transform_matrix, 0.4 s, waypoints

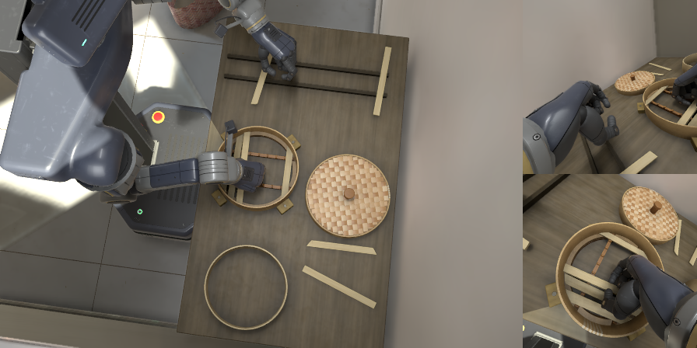R 314 -96 21, -30 22 -93, 95 0 -30, 4, tips 18 32 107, 18 60 109, 7 43 68, -10 41 61, -21 40 55. L 379 122 137, 20 -47 -86, -87 32 -37, 8, tips 18 -30 106, 18 -64 108, 6 -43 74, -10 -40 66, -21 -39 60. Base. Camera 425 -422 1463, -4 21 -98, 99 14 -1
right matrix: 0.062 0.953 -0.296 0.314 0.975 0.005 0.221 -0.096 0.212 -0.303 -0.929 0.021; gripper: 0.004; thumb: 0.018 0.032 0.107; index: 0.018 0.060 0.109; middle: 0.007 0.043 0.068; ring: -0.010 0.041 0.061; little: -0.021 0.040 0.055
left matrix: -0.453 -0.870 0.196 0.379 -0.821 0.322 -0.471 0.122 0.346 -0.374 -0.860 0.137; gripper: 0.008; thumb: 0.018 -0.030 0.106; index: 0.018 -0.064 0.108; middle: 0.006 -0.043 0.074; ring: -0.010 -0.040 0.066; little: -0.021 -0.039 0.060
base: 0.000 0.000 0.000

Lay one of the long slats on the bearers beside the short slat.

right matrix: 0.063 0.954 -0.294 0.315 0.975 0.004 0.220 -0.095 0.211 -0.301 -0.930 0.017; gripper: 0.002; thumb: 0.018 0.033 0.107; index: 0.018 0.059 0.109
left matrix: -0.453 -0.870 0.196 0.379 -0.822 0.322 -0.471 0.122 0.346 -0.374 -0.860 0.137; thumb: 0.018 -0.030 0.107
